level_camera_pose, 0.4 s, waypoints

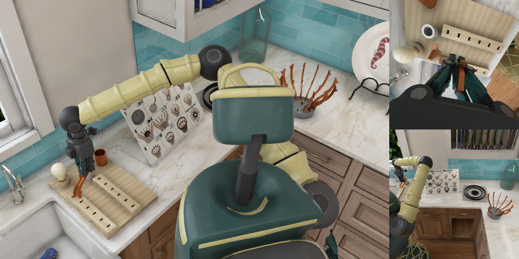R -376 958 860, -1 100 0, 75 0 -66, 5. Base. Camera 1143, 1 66 75, 100 -1 0
R406740465499600500575500434005 B500500500

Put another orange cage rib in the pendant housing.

R434736480500600500595500468000
